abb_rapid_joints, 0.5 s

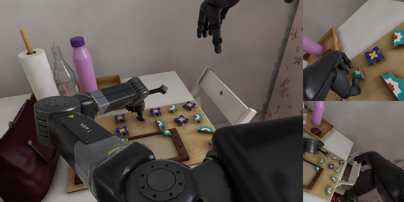R joints 130 14 -77 97 -93 102 -98, 436 22 409, 0 0 -100, 100 0 0, 96, tips 15 -12 123, 21 106 124, 4 106 125, -13 107 122, -28 104 102. L joints 91 38 -102 82 52 -53 64, 643 216 29, 0 0 -100, -100 -7 0, 16, tips 17 -25 107, 17 -69 108, 6 -43 74, -10 -40 66, -21 -39 60. Torso joints 206. Base. Camera -105 247 621, 82 -9 -57, -15 -99 -6
T_ROB_R: MoveAbsJ [129.7,14.1,-77.3,97.0,-93.3,102.1,-98.1], vmax, fine, tool0;
T_ROB_R: g_MoveTo 96.0;
T_ROB_R: Set_thumb [14.9,-12.0,123.1];
T_ROB_R: Set_index [21.1,105.6,124.2];
T_ROB_R: Set_middle [4.0,106.3,125.3];
T_ROB_R: Set_ring [-12.5,106.7,121.6];
T_ROB_R: Set_little [-28.1,104.4,102.2];
T_ROB_L: MoveAbsJ [91.3,38.5,-101.7,82.0,52.5,-52.7,64.4], vmax, fine, tool0;
T_ROB_L: g_MoveTo 16.2;
T_ROB_L: Set_thumb [17.2,-25.0,106.6];
T_ROB_L: Set_index [16.9,-69.1,108.1];
T_ROB_L: Set_middle [6.4,-43.4,74.1];
T_ROB_L: Set_ring [-9.8,-40.0,66.0];
T_ROB_L: Set_little [-21.5,-39.2,59.5];
Set_torso [205.7];
Set_base [0.0,0.0,0.0];

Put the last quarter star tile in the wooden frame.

T_ROB_L: MoveAbsJ [90.2,37.8,-103.2,80.8,51.3,-50.7,65.7], vmax, fine, tool0;
T_ROB_L: g_MoveTo 16.1;
T_ROB_L: Set_thumb [17.8,-25.8,107.5];
T_ROB_L: Set_index [16.7,-68.3,108.0];
T_ROB_L: Set_middle [6.4,-43.5,73.6];
T_ROB_L: Set_ring [-9.7,-39.9,65.2];
T_ROB_L: Set_little [-21.6,-39.4,59.5];
